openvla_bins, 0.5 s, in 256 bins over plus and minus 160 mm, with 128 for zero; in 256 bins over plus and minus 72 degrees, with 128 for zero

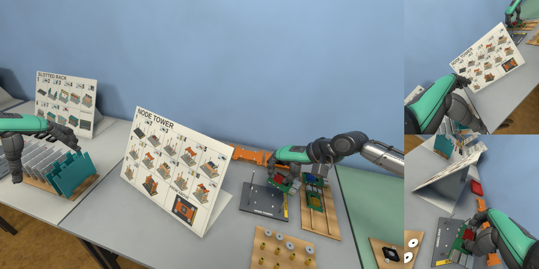R 239 131 596, -2 78 62, -71 -45 55, 21, tips 15 29 124, 24 64 125, 6 65 125, -10 43 56, -22 42 51. L -338 58 424, 0 80 59, -55 50 -67, 96, tips 15 12 123, 21 -106 124, 4 -106 125, -13 -107 122, -28 -104 102. Base. Head 5 34. Camera 612, 0 -80 -59

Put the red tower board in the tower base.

112 125 135 128 99 106 16 128 128 128 128 128 128 128 128 128 128 128 128 128 128 128 128 128 128 128 128 128 255 128 128 128 128 128 128 128 128 128 128 128 128 128 128 128 128 128 128 128 128
